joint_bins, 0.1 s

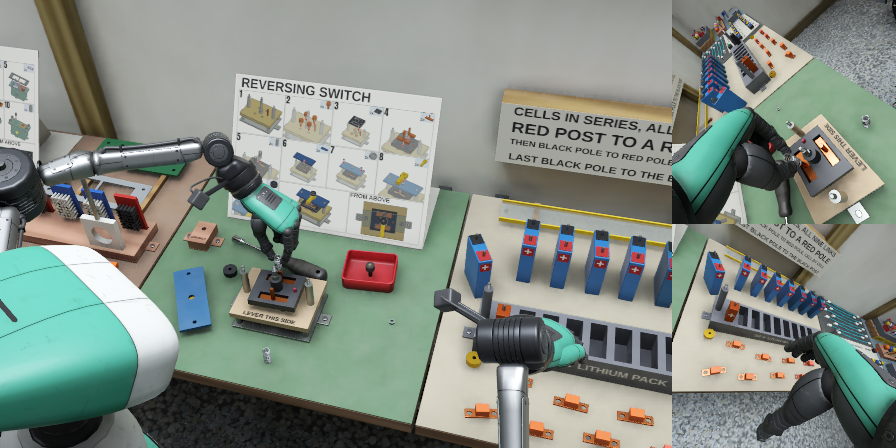R joints 74 65 -39 109 -113 89 -147, 535 -308 1069, 0 0 -100, 100 0 0, 96, tips 15 -12 123, 21 106 124, 4 106 125, -13 107 122, -28 104 102. L joints 118 58 -110 94 126 -59 -43, 523 187 976, -6 -1 -100, -34 94 1, 2, tips 15 -34 125, 16 -58 126, 7 -45 64, -10 -42 58, -22 -40 53. Torso joints 224. Base. Camera -41 -550 1926, 50 52 -69, 68 -73 -5

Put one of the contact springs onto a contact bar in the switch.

128 128 128 128 128 128 128 255 128 128 128 128 128 128 128 128 128 128 128 128 128 128 128 127 128 128 128 128 129 128 0 128 128 128 128 128 128 128 128 128 128 128 128 128 128 128 128 128 128 128
